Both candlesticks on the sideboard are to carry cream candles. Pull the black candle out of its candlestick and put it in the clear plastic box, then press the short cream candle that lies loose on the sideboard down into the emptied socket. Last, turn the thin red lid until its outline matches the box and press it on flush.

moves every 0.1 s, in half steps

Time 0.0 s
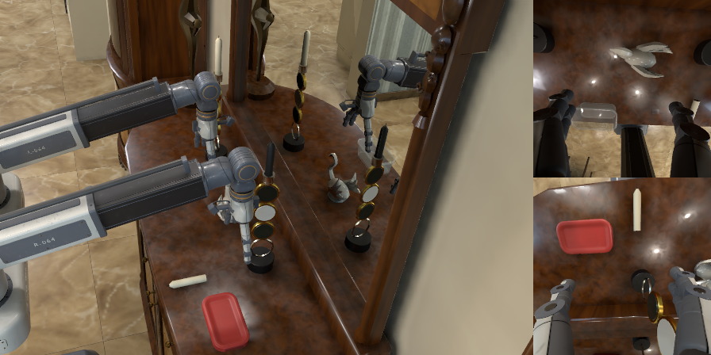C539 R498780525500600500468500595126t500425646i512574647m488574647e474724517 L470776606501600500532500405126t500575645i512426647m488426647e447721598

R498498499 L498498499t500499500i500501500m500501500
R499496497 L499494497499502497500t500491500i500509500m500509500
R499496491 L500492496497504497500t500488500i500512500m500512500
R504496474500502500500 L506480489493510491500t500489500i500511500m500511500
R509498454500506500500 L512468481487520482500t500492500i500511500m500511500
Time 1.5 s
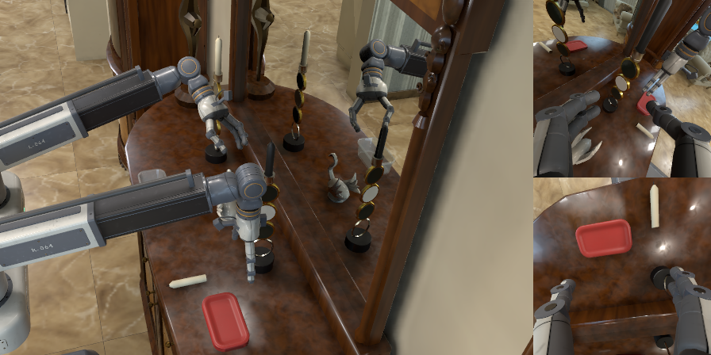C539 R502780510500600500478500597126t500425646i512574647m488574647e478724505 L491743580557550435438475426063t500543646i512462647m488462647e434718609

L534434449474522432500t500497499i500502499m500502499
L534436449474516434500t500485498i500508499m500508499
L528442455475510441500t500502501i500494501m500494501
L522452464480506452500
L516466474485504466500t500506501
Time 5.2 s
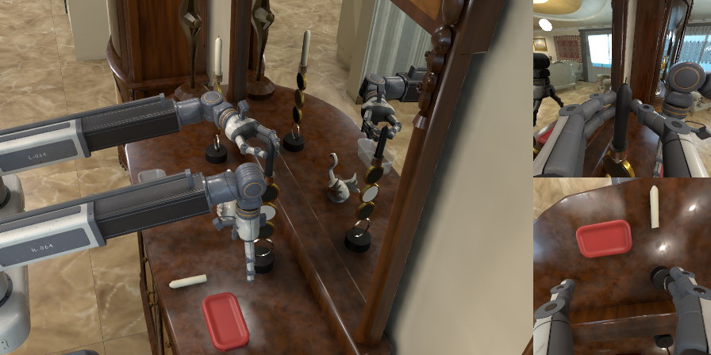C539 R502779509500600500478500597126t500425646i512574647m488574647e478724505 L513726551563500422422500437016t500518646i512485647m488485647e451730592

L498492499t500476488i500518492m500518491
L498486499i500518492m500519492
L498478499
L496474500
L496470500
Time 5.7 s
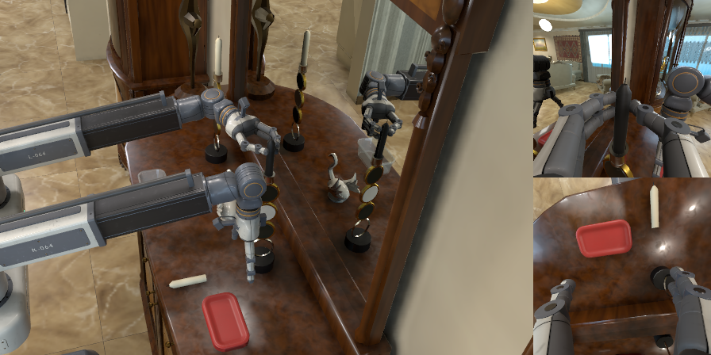C539 R502780509500600500478500597126t500425646i512574647m488574647e478724505 L513723551563500422422500437014t500517645i512486647m488485647e451728592

L496468500
L498468499
L498474499
L498484499
hold
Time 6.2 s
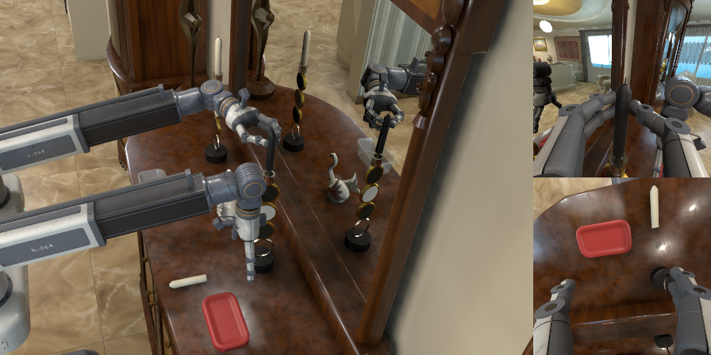C539 R502779509500600500478500597126t500425646i512574647m488574647e478724505 L513717551563500422422500437014t500517645i512486647m488485647e451723592

hold
L494498504503500499500t500478490
L488500510508500497500t500480491i500516493m500517493
L471504525522500493500t500482492i500515494m500516494
L454514542533500491500t500483493i500514494m500515494
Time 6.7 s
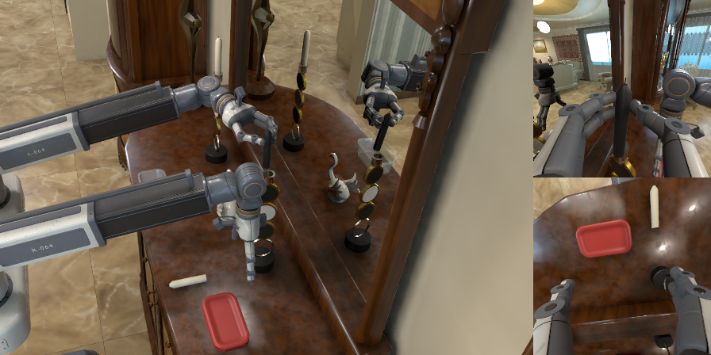C539 R502780509500600500478500597126t500425646i512574647m488574647e478724505 L510718554563506422422509438014t500517645i512485647m488485647e449721593

L435528559546500492500
L421542566554500493500t500484494i500514495m500514495
L414554570554502499500i500513495
L414566568547504505500
L416574564542504514500
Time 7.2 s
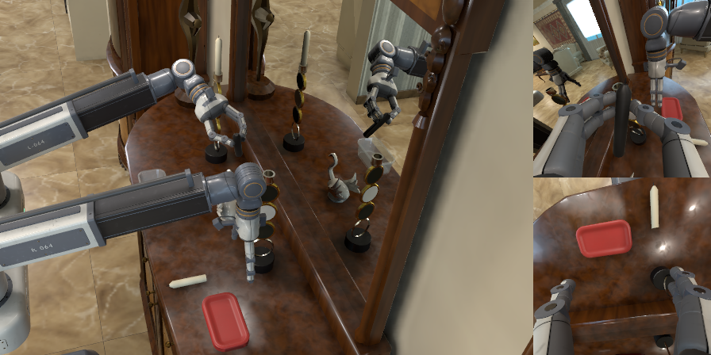C539 R502779509500600500478500597126t500425646i512574647m488574647e478724505 L490733572562537431422535448015t500517645i512485647m488485647e432717603

L417578560539504517500
L416580558535504522500
L417582556532504523500
L417584554531502527500
L417582554528502528500
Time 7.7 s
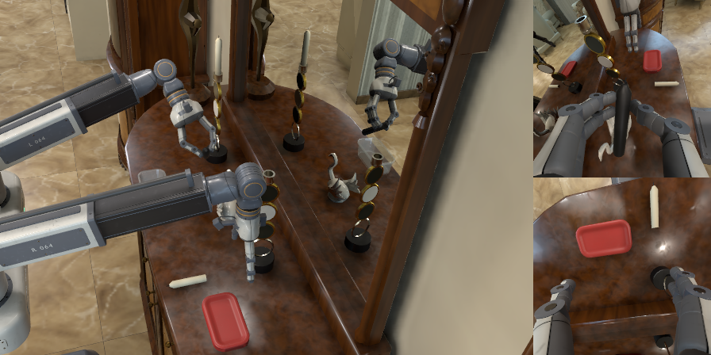C539 R502780510500600500478500597126t500425646i512574647m488574647e478724505 L469756587550567445414532460015t500517645i512485647m488485647e418721608

L417582554528502528500
L417582556525502529500
L415582553525500531500
L415582553524500533500
L415580553524500533500
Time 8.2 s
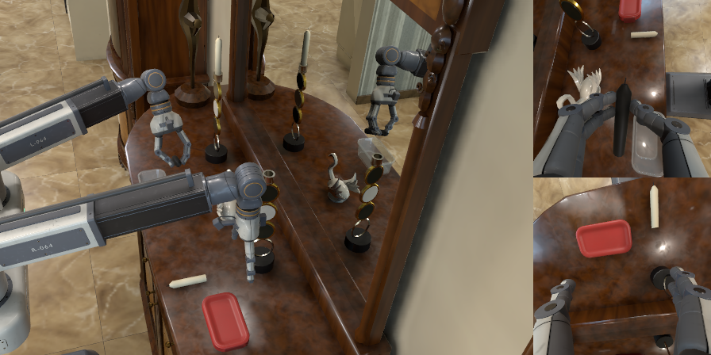C539 R502779509500600500478500597126t500425646i512574647m488574647e478724505 L447778602529587461407516466015t500517645i512485647m488485647e409729612

L418578552522500532500t500485494i500512495m500513495
L427568547519500529500
L438556539516500525500
L455538528512500519500
L472522517508500512500
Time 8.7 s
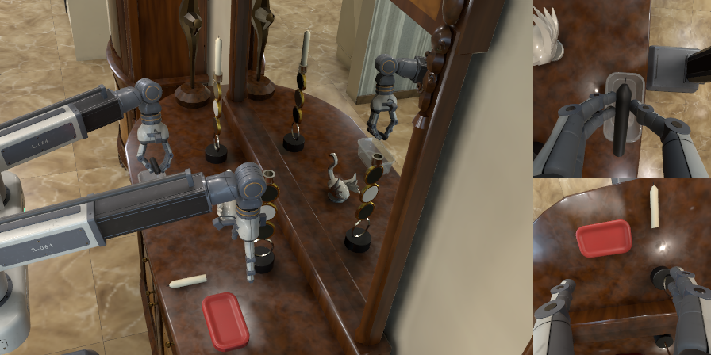C539 R502779510500600500478500597126t500425646i512574647m488574647e478724505 L431794612510596474406500467015t500517645i512485647m488485647e405738614

L486510508504500506500
hold
hold
hold
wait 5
L498500499496500499500
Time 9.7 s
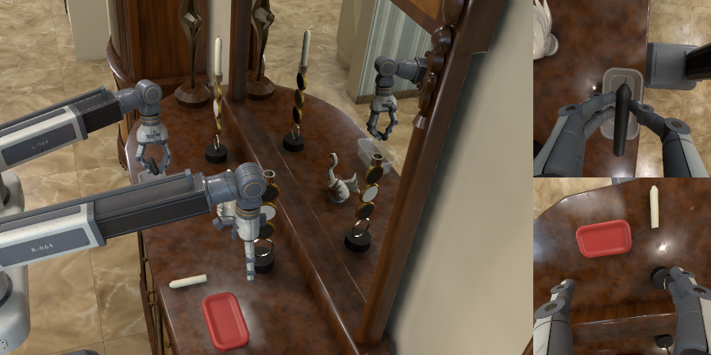C539 R502779509500600500478500597126t500425646i512574647m488574647e478724505 L430795613508596475406499467015t500517645i512485647m488485647e405739614

L497502501487500495500
L497510503473500492500
L494518504462500488500
L494530504462500488500
L494536504468500488500
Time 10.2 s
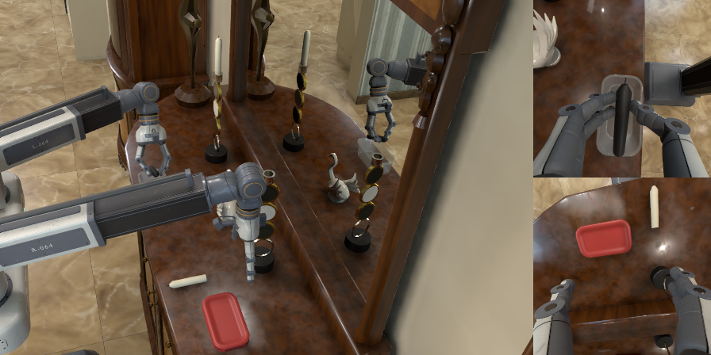C539 R502779510500600500478500597126t500425646i512574647m488574647e478724505 L430799613515587453406498467015t500517645i512485647m488485647e402747625

L497542501481500493500
L498546499
L499542497498500499500
L498534499
L497520501
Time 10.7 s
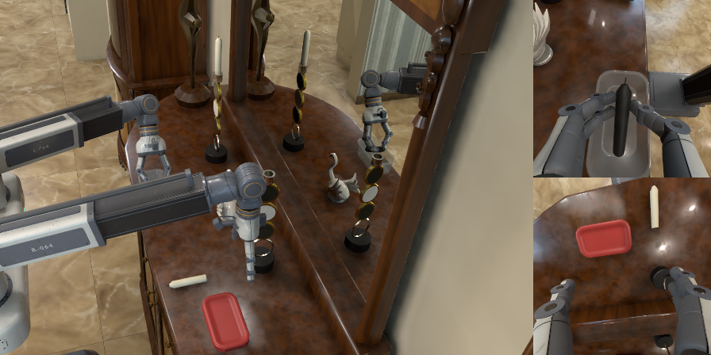C539 R502779510500600500478500597126t500425646i512574647m488574647e478724505 L430810613518582445406499467015t500517645i512485647m488485647e401759629

L496512499
hold
hold
hold
R494500500t500508500i500492500m500492500 L498498499t500492497i500506498m500507498
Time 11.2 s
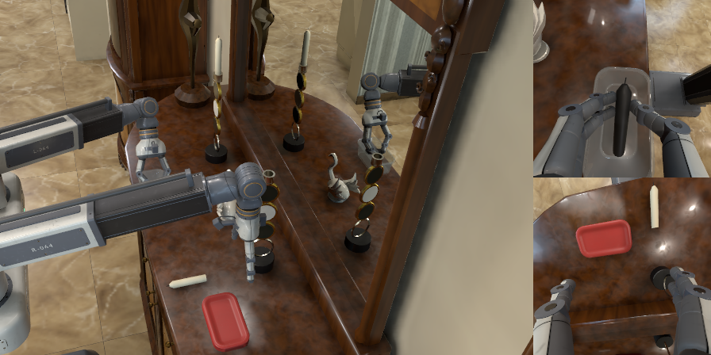C539 R502779510500600500478500597126t500425646i512573647m488573647e478724505 L430812613518582445406499467015t500518645i512485647m488485647e401760629

R488506504t500512500i500488500m500488500 Lt500501500i500501500m500501500
R470520512498498499500t500511500i500489500m500489500 L498494499t500502500i500499500m500499500
R452536520t500508499i500490499m500490499 L498490499t500502500i500497500m500497500
R429552529500496500500t500507500i500489500m500489500 L498478499t500503500i500496500m500496500
R412566535500494500500t500506500i500489500m500489500 L496466500t500504500i500494500m500494500
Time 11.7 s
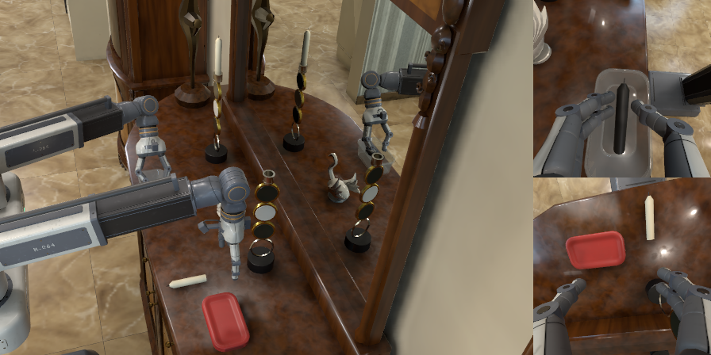C539 R491789515500600499476501597096t500441646i512554647m488554647e469730508 L430809613518582446406499467023t500522646i512482647m488481647e401759629

R401572540500492500500t500506500i500488500m500488500 L483456506501496498500t500502500
R400574539500492500500t500507500i500489500m500489500 L465452514499492497500
R404568538500492500500t500508500i500489500m500489500 L439458526499486497500m500499500
R412562535502492501500t500508500i500488500m500488500 L416470536499480497500
R430548527502494501500t500509500i500488500m500488500 L393486545498472499500
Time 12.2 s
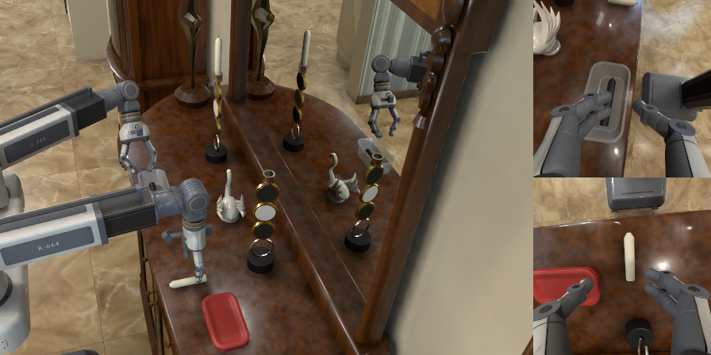C539 R467807525500600499469501595068t500452646i512537647m488537647e445746515 L416800620526581448410500456028t500523646i512478647m488477647e387751632

R451534518502496501500t500509500i500490500m500490500 L383498550499468502500
R472518511t500509500i500495500m500495500 L386504547499466502500m500501499
R488508504t500511500i500497500m500497500 L399506541501470503500
R496500500t500501500 L424506531500476504500
Rt500507498i500492498m500492498 L450504519500484504500
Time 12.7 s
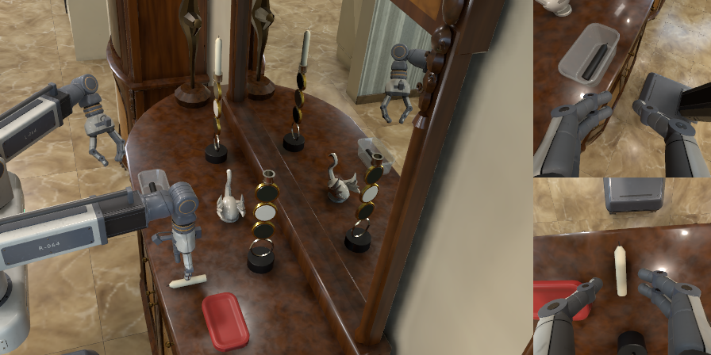C539 R462811527500600500468500595049t500463646i512530647m488530647e439750517 L392801630537582456425499434027t500523646i512478647m488479646e359752635

Rt500504500i500499500m500499500 L475500510501492503500
Rt500505500 L490498503
Rt500505500i500498500m500498500
Rt500502500i500501500m500501500
hold
hold
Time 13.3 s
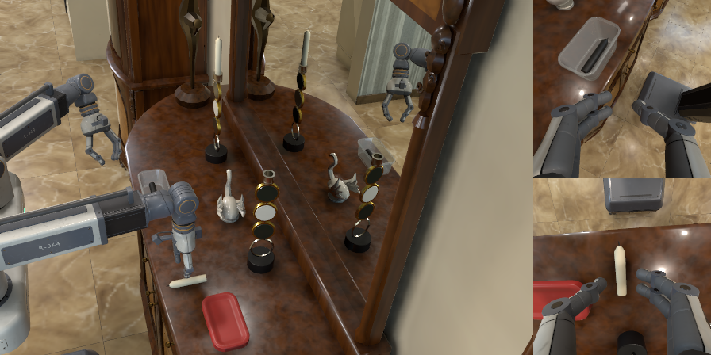C539 R462811527500600500468500595041t500470645i512528647m488528647e439750517 L390802631537582457426498433027t500523646i512478647m488479646e357752635

hold
Ri500501500m500501500
R501498496
hold
L498498499
R498498499
hold
R498500499
R501506498
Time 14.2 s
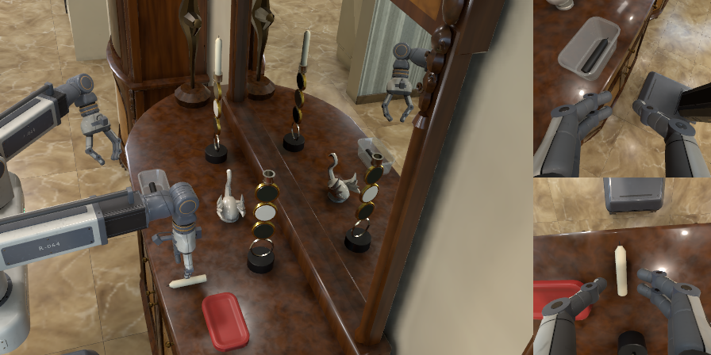C539 R462811526500600500468500595041t500470645i512529647m488529647e439750516 L389802631537582457426498433027t500523646i512478647m488479646e357752635

R501514498
R501528496
R501542496
R501548498
R500546500
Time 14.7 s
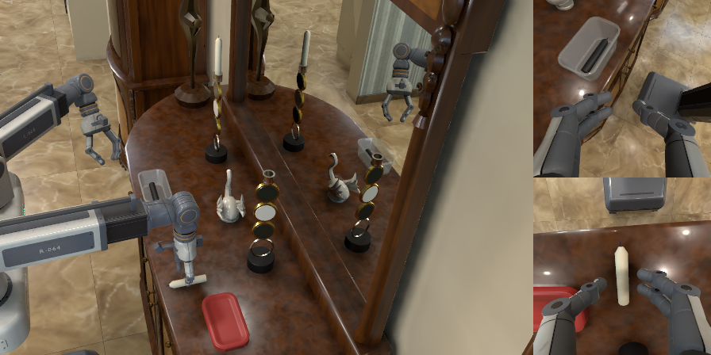C539 R463819526500600500468500595041t500470645i512529647m488529647e440757516 L389802631537582457426498433027t500523646i512478647m488479646e356752635

R498536499
R499526497
R499512497
R498504499
hold
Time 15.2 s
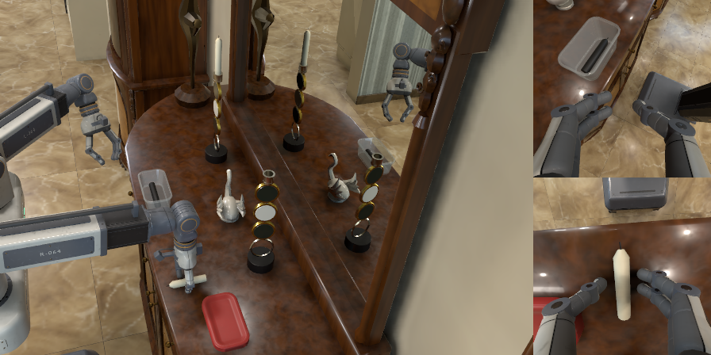C539 R462826526500600500468500595041t500470645i512529647m488529647e440762516 L389802631537582457426498433027t500523646i512478647m488479646e356752635

hold
hold
Rt500505500i500495500m500495500
hold
Rt500505500i500495500m500495500
Rt500505500i500495500m500495500
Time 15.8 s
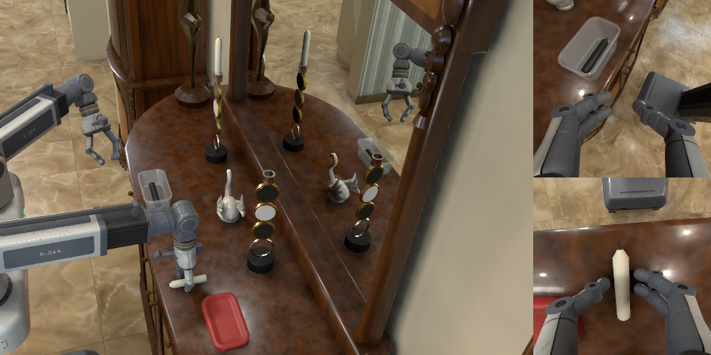C539 R462826526500600500468500595031t500475645i512524646m488524646e439762516 L389802631537582457426498433027t500523646i512478647m488479646e356752635

Rt500505500i500495500m500495500
Rt500505500i500495500m500495500
Rt500505500i500495500m500495500
Rt500505500i500495500m500495500
Rt500505500i500495500m500495500
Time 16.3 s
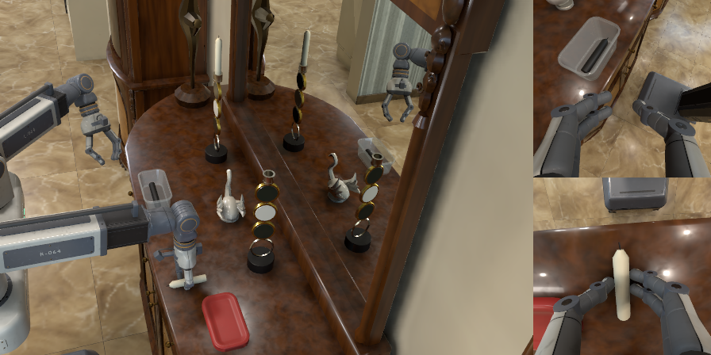C539 R462826526500600500468500595018t500482646i512517647m488517647e439762516 L389802631537582457426498433027t500523646i512478647m488479646e356752635

Rt500501500i500499500m500499500
Rt500512495i500491497m500492497
Rt500523489i500483493m500483493
Rt500529483i500477489m500477489
Rt500528484
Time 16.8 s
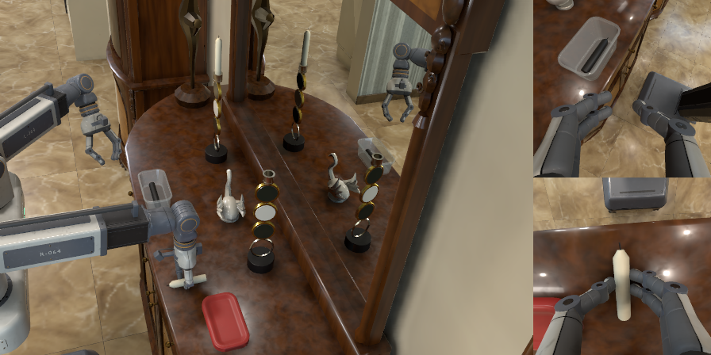C539 R462826526500600500468500595014t500485644i512516646m488516646e439762516 L389802631537582457426498433027t500523646i512478647m488479646e356752635

Ri500476489m500476489
R501494498
R501486498500502500500
R500472500503504499500
R504456501506512500500
R511438504512524502500
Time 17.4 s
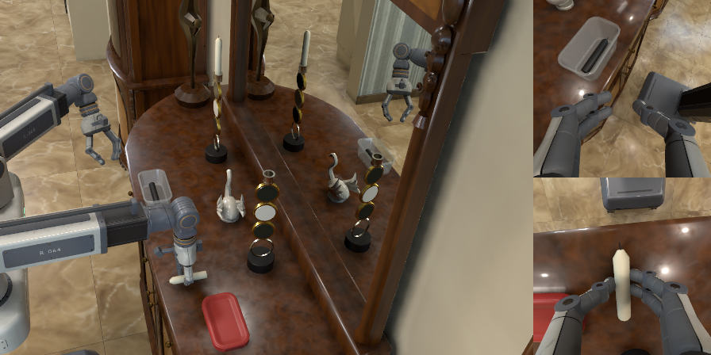C539 R463821526500600502471498596014t500485644i512516646m488516646e440758515 L389802631537582457426498433027t500523646i512478647m488479646e357752635

R522420509519540505500
R532406512529556507500
R538396512536568512500
R540392513540572518500
R543386516543572521500
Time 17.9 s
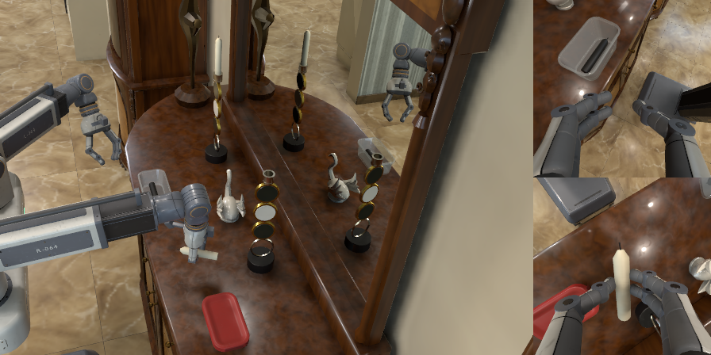C539 R471797530499596528521473594014t500485644i512516646m488516646e448741506 L389802631537582457426498433027t500523646i512478647m488479646e357752635

R543384516544572525500
R543380516544570530500
R544380514547566535500
R546378515548560537500
R546378515548554542500
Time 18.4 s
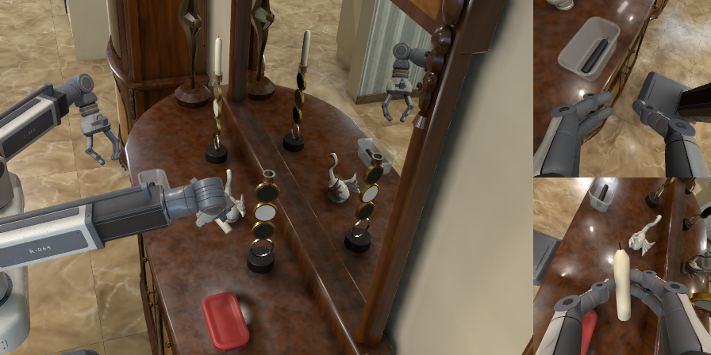C539 R483766535502578563577458549014t500485644i512516646m488516646e457725493 L389802631537582457426498433027t500523646i512478647m488479646e356752635

R546376515549550544500
R548378514549544546500
R553382518551538545500
R561390521552532543500
R568402528552524539500
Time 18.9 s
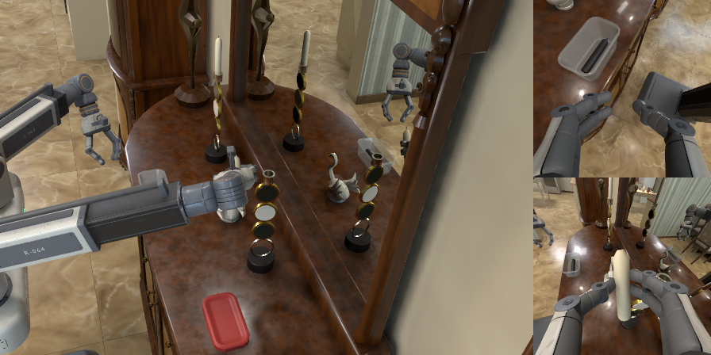C539 R496735541506545589599484502014t500485644i512516646m488516646e468715485 L389802631537582457426498433027t500523646i512478647m488479646e356752635

R575420533549518529500
R573448534542512518500
R561476530531508508500
R543496521521506502500
R522508510511504498500
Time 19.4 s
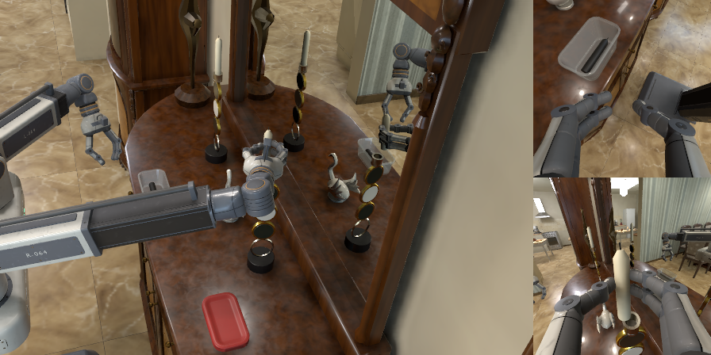C539 R513723548510516598599500490014t500485644i512516646m488516646e482719487 L390802631537582457426498433027t500523646i512478647m488479646e356752635

R507512505
R500508500
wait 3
R498498499
hold
hold
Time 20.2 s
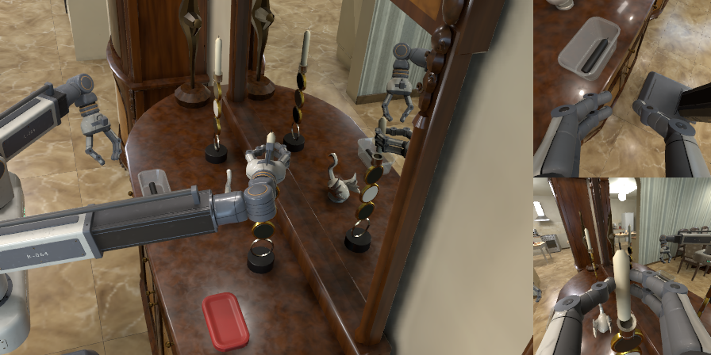C539 R514725549511514598599500489014t500485644i512516646m488516646e483722487 L390802631537582457426498433027t500523646i512478647m488479646e356752635

R499502497
R500506496502500501500
R502508494
R502508494
R501508496
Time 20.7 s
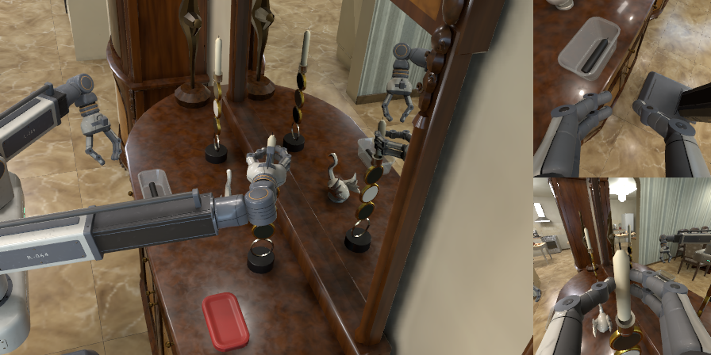C539 R515727548511513598599500489014t500485644i512516646m488516646e483724487 L390802631537582457426498433027t500523646i512478647m488479646e356752635

R498508499t500527486
R499506502
R499504502
R499504502
R497504501
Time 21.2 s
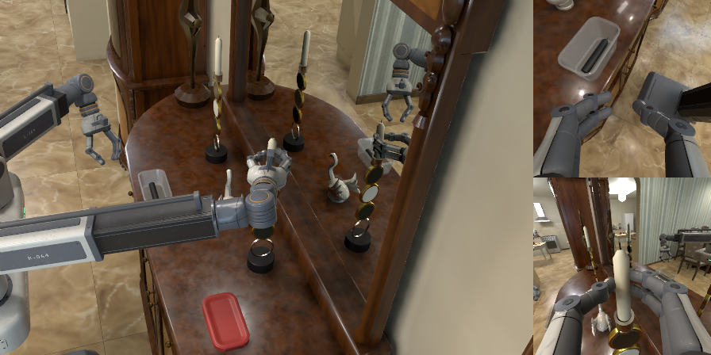C539 R515729549511513598599500489014t500484645i512516646m488516646e484726487 L390802631537582457426498433027t500523646i512478647m488479646e356752635

R497504501
R498502499
hold
hold
R498502495504500500500
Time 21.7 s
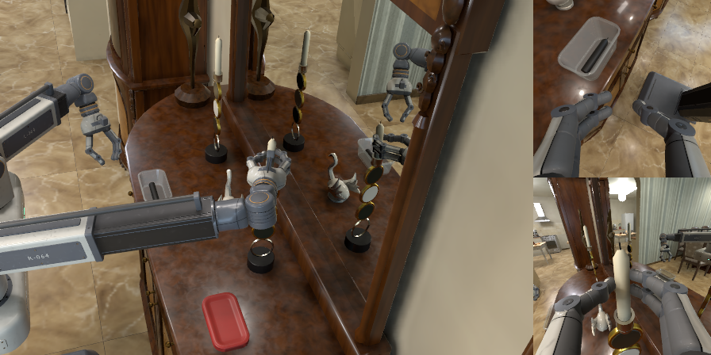C539 R515730549511513599599500489014t500484645i512516646m488516646e484726487 L389802631537582457426498433027t500523646i512478647m488479646e356752635

R498502493509500499500
R497504490511500500500
R497504490513500499500
R497506490515500499500
R499508491513500499500
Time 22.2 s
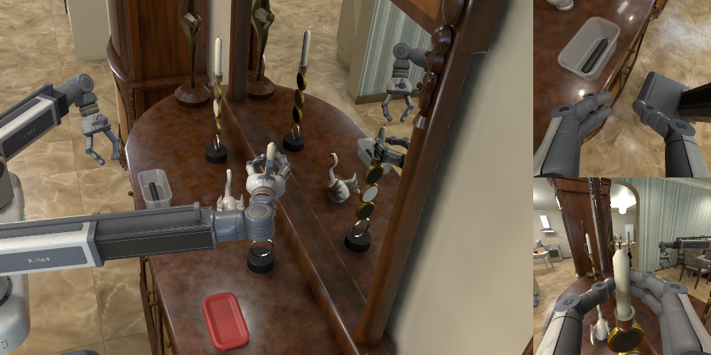C539 R515731547511502599599501489014t500485645i512516646m488516646e483733485 L389802631537582457426498433027t500523646i512478647m488479646e356752635

R498512495509500499500
R497516497
R498516499
R498514499
R498510499
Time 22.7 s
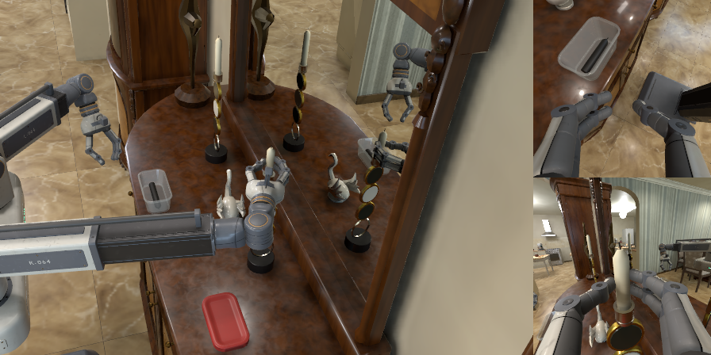C539 R515734547511499599599500489014t500485645i512516646m488516646e483738485 L389802631537582457426498433027t500523646i512478647m488479646e357752635

hold
R499500497
R501498498
hold
R498496499
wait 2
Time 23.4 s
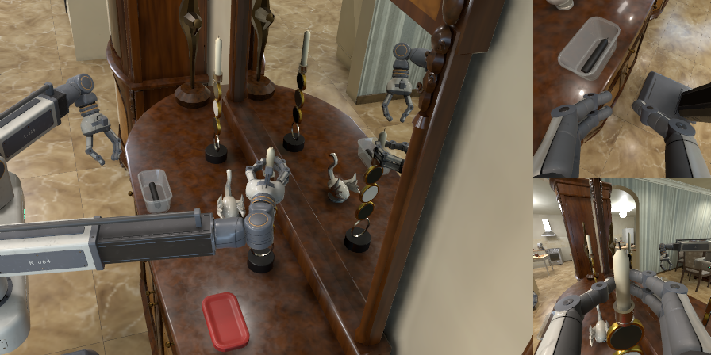C539 R515734547511500599599500489014t500484645i512516646m488516646e483737485 L390802631537582457426498433027t500523646i512478647m488479646e356752635

Rt500521490i500481492m500481492
Rt500507498i500493498m500493498
Rt500499500i500501500m500501500
Rt500498500i500502500m500502500
Rt500498500i500503500m500503500
Rt500497500i500504500m500504500
Rt500488500i500512500m500512500
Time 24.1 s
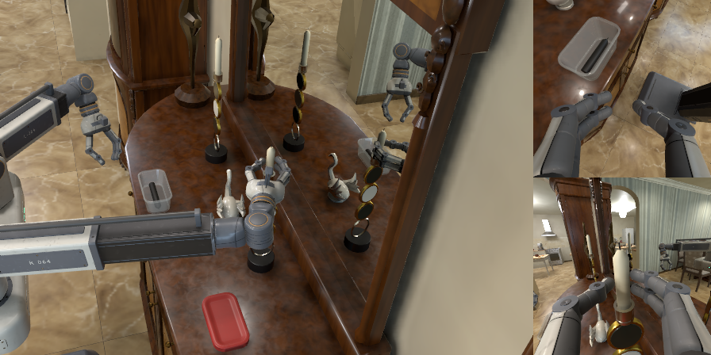C539 R515734547511500599599501489022t500481645i512519647m488520647e483737485 L390802631537582457426498433027t500523646i512478647m488479646e357752635

Rt500480500i500519500m500519500
Rt500475500i500524500m500524500
Rt500473500i500527500m500526500
Rt500473500i500528500m500527500
Rt500480500i500522499m500523499
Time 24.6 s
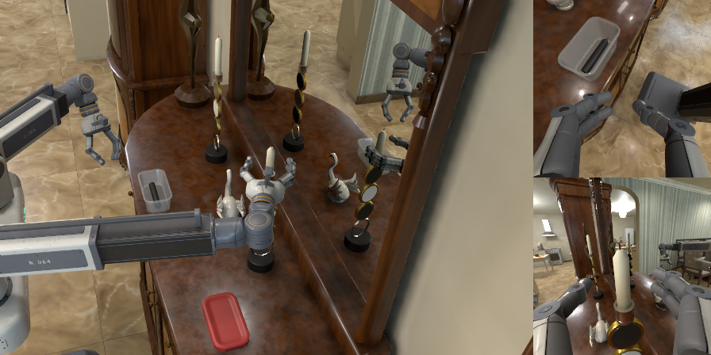C539 R515734547511500599599501489091t500445646i512554648m488553648e483737485 L390802631537582457426498433027t500523646i512478647m488479646e356752635

Rt500487500m500514499
Rt500492499i500506499
hold
Rt500499500
hold
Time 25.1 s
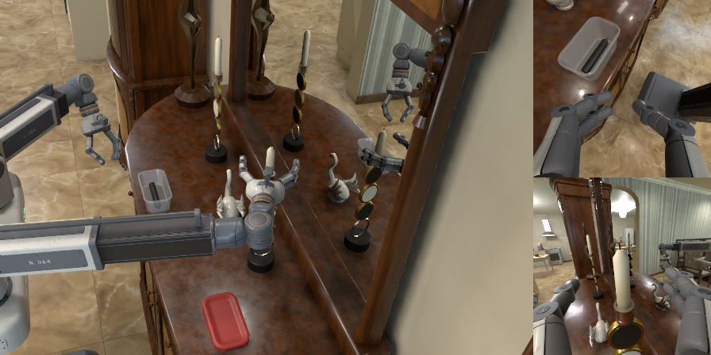C539 R515734547511500599599501489118t500431646i512567646m488567647e483737485 L390802631537582457426498433027t500523646i512478647m488479646e357752635

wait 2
R498498495
R497498490
R497496480
R494496470498500499500
R491504456494500498500
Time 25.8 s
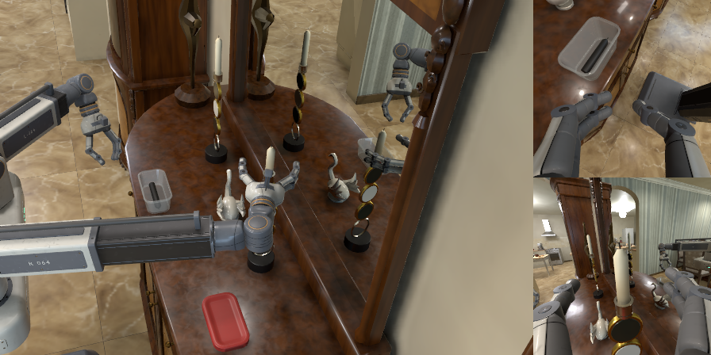C539 R514734543511500599599500489118t500432646i512567646m488567647e483737482 L390802631537582457426498433027t500523646i512478647m488479646e357752635

R488516446487500495500
R482538440472500494500
R478560440459500491500
R473584443444498489500
R470600444436498488500
